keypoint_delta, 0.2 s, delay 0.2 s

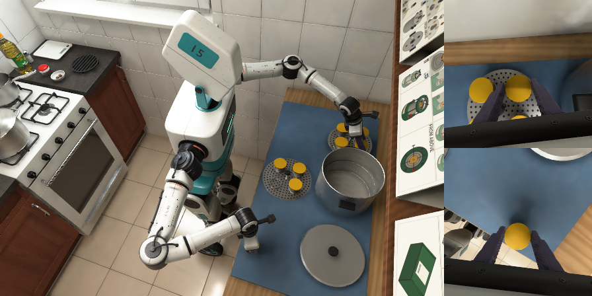R 24 1200 391, 9 100 2, 10 1 -99, 58. L 555 1181 835, 42 90 -10, -24 0 -97, 58. Base. Camera 1273, -7 81 58, 100 8 0

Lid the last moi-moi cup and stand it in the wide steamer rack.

R493506499502499491500499511 L500511500502499510498499491 B500500500
